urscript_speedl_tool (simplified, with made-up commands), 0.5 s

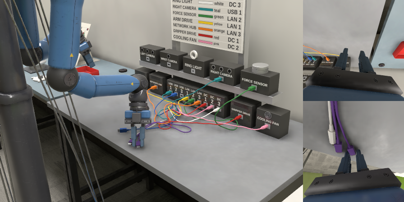R -82 636 1154, -4 91 -41, 99 0 -10, 20. L -336 479 1725, 31 94 16, -46 0 89, 34. Base. Camera 654, -2 38 93, 100 5 0

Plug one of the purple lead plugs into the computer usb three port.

right: speedl(in_tool([0.025, 0.005, -0.011, 0.00, 0.00, 0.00]), a=5)
right: rq_move(201)
left: speedl(in_tool([0.000, 0.000, 0.000, 0.00, 0.00, 0.00]), a=5)
left: rq_move(162)
set_base([0.000, 0.000, 0.000])
